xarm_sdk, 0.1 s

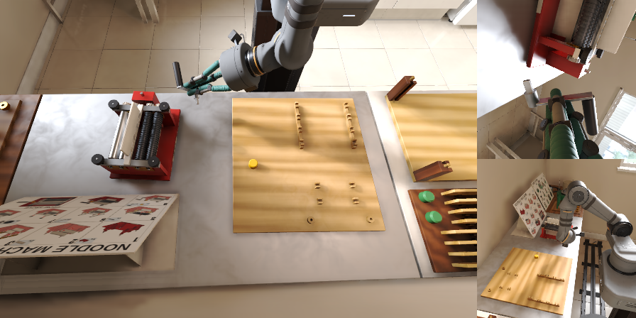R 331 -348 110, -10 -83 -55, 82 -38 42, 9. Base. Camera 763 -239 632, -37 3 -93, 4 100 2
arm.set_servo_cartesian([331.1, -347.8, 109.7, 142.6, 46.2, 36.3])
arm.set_gripper_position(61)
base.move(0.0, 0.0, 0.0)

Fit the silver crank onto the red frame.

arm.set_servo_cartesian([298.4, -391.4, 117.9, 124.4, 42.4, 18.7])
arm.set_gripper_position(0)
base.move(0.0, -0.1, 0.0)
